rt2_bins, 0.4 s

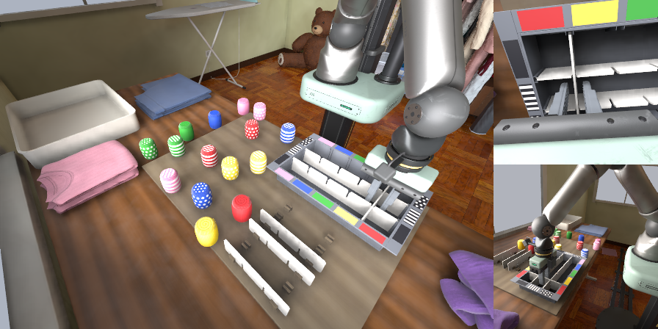R 443 363 48, 0 0 -100, -1 -100 0, 22. Camera 862 387 450, -49 -53 -69, -73 69 -1

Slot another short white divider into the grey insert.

0 153 119 166 128 128 79 203
